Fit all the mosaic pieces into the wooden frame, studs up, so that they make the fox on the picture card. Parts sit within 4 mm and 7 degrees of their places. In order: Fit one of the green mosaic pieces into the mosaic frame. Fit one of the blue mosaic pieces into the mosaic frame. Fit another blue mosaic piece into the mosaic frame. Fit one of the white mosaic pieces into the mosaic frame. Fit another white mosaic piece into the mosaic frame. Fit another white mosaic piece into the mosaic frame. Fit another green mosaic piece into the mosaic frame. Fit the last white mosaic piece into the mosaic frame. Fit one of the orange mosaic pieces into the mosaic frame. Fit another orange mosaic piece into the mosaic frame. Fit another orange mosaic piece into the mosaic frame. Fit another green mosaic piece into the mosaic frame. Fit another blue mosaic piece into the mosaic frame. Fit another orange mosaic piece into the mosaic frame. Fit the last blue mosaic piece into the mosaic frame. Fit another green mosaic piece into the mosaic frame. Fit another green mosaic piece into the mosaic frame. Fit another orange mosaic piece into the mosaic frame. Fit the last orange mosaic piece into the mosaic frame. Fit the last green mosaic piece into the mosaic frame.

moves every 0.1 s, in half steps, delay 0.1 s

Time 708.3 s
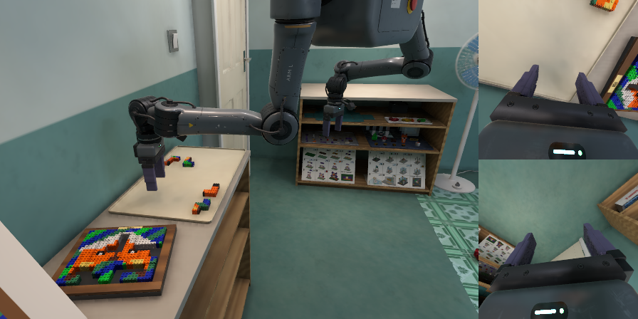C523 R605613583500600500428500431094e669533550 L438602449500600499496499400074e525556441

L518500618503504499500
L519500620502504501500
L520500619500504500500
L520500619
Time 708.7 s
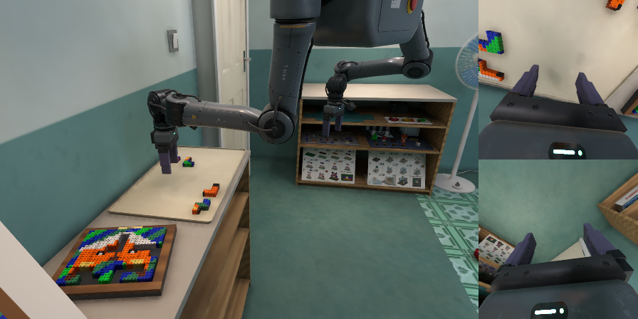C523 R605613583500600500428500431094e669533550 L442602476500600499493499400074e525556442

L518500618503504499500
L517504612
L518510603500504500500
L514514580
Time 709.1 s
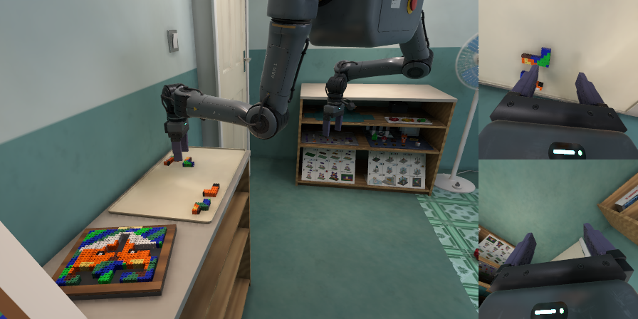C523 R605613583500600500428500431094e669533550 L447603502500600500491500400074e519554447

L508518555
L505520527
L502518508
L500512500
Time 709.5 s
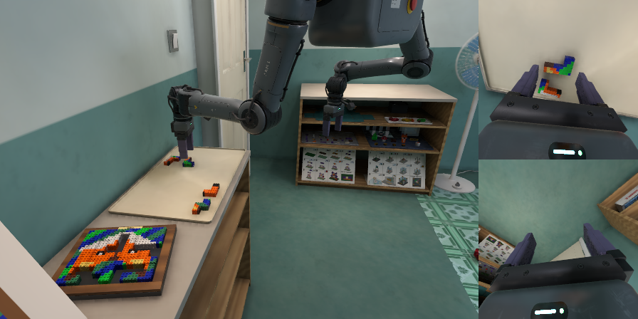C523 R605613583500600500428500431094e669533550 L449607512500600499490499401074e514553451

L499506502
L499504502
L500502500
hold
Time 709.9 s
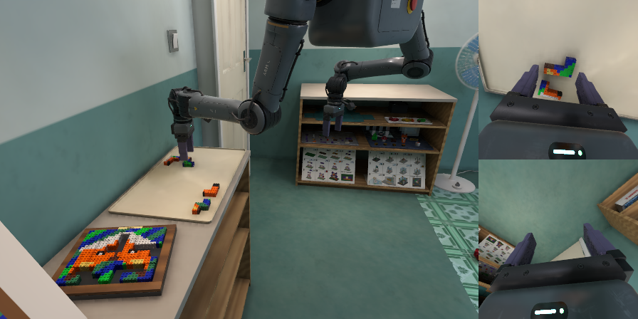C523 R605613583500600500428500431094e669533550 L448608512500600499490499401074e513553451

hold
L500508500
L501518498500498500500
L501522498500496500500
L500522500
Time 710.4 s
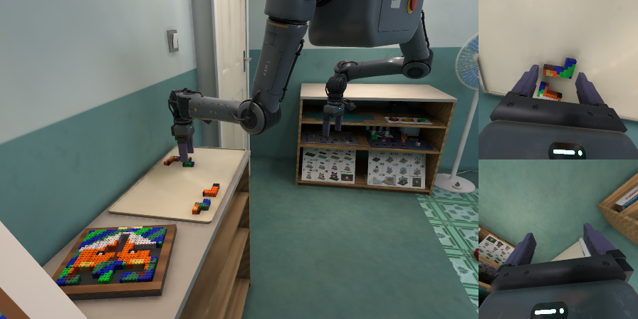C523 R605613583500600500428500431094e669533550 L448611512500600499491499400074e513553450

L500516500
L500508500
L500504500
hold
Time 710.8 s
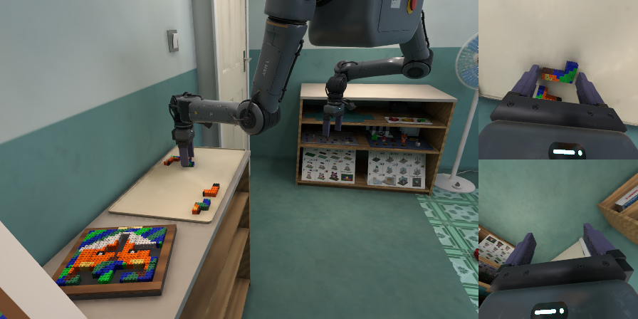C523 R605613583500600500428500431094e669533550 L449614512500600500492500400074e513553450

hold
L498500499500500500477
hold
L500500500
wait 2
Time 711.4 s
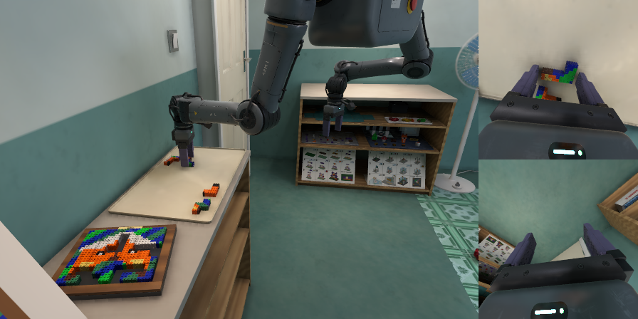C523 R605613583500600500428500431094e669533550 L448614512500600500492500400072e513553450

hold
hold
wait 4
Le510504499
hold
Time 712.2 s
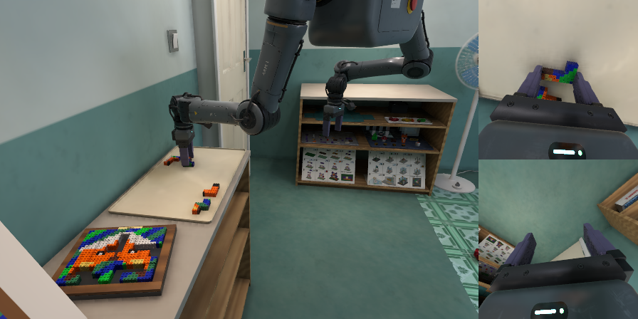C523 R605613583500600500428500431094e669533550 L448614512500600500492500400062e513553450

hold
hold
Le505498508
L500492500
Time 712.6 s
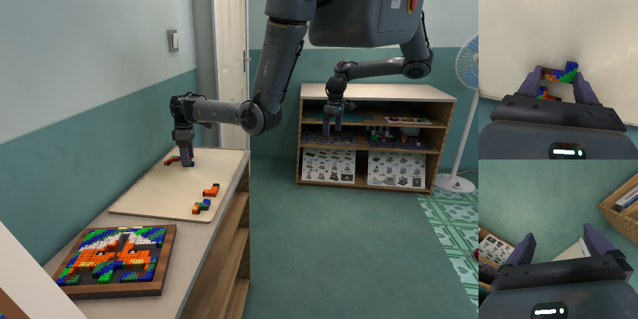C523 R605613583500600500428500431094e669534550 L448614512500600499492500400062e514553450

L503476502
L500464493
L500462477
L505470454
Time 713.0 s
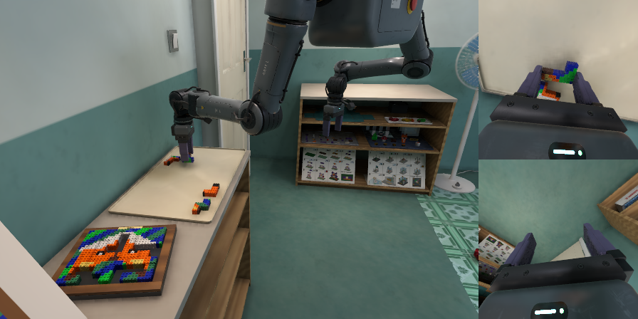C523 R605613583500600500428500431094e669533550 L448608511500600500492500400062e514553450

L508484423
L511494396
L510500381
L508502378500500500500
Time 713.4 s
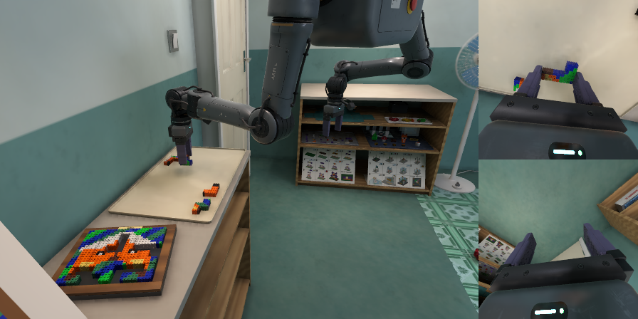C523 R605613583500600500428500431094e669533550 L450605492500600500492500400062e520556439

L506500381e550502454
L504500380500502500500e547500463
L500500380498508499500e545498476
L500500380498518499500e541498490
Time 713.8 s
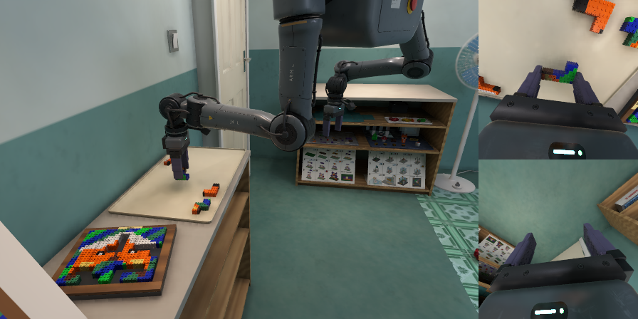C523 R605613583500600500428500431094e669533550 L452605465500600501490501400062e533557429

L499500381499534502500e536498503
L496502382499548502500e525500516
L494502381498552499500e510500522
L491500383498554499500
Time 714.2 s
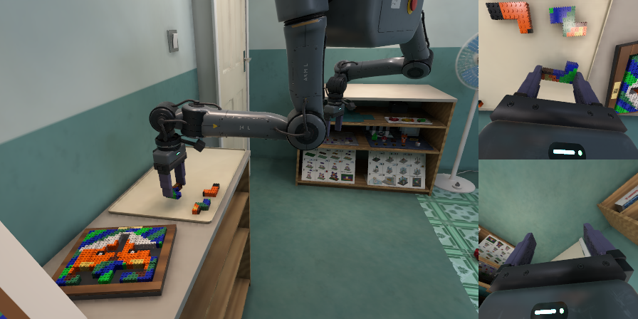C523 R605613583500600500428500431094e669534550 L451605437500600501462501408062e541556431

L488500384499556502500
L486500383499556502500
L486500383498554499500
L482498382498554499500
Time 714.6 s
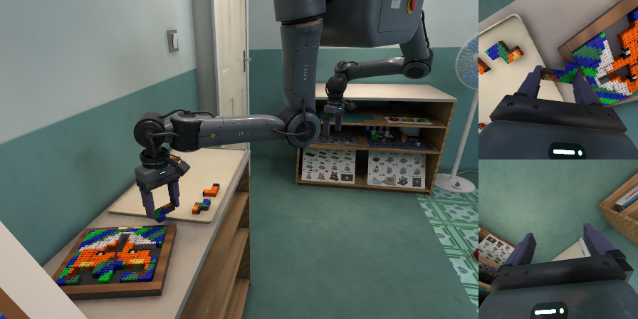C523 R605613583500600500428500431094e669533550 L449605411500600500427500432062e537556436

L479498383499554502500
L479500386499554502500
L480500388500554500500
L481500398500550500500
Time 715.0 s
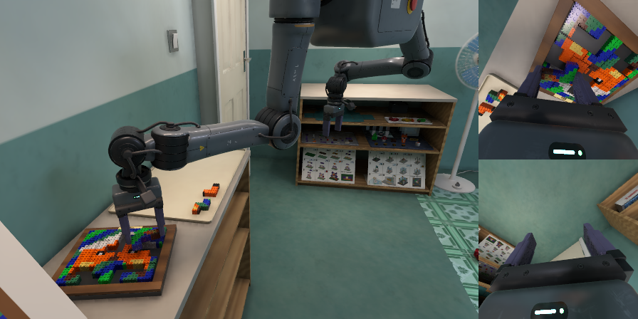C523 R605613583500600500428500431094e670533550 L445605385500600500406500467062e523556432

L482498420499540502500
L486498447497528501500
L495500473498516499500
L499500490500506500500
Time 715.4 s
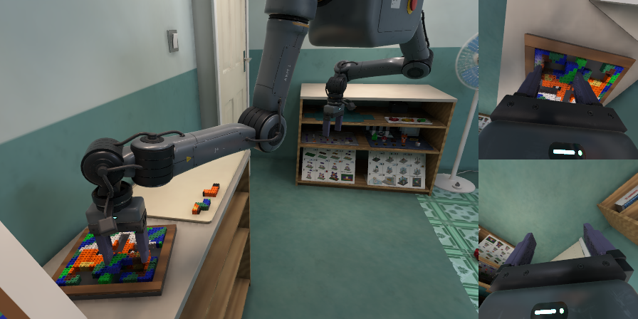C523 R605613582500600500428500431094e670533550 L441605369500600500400500494062e513554423

hold
hold
L499508502
L499516502
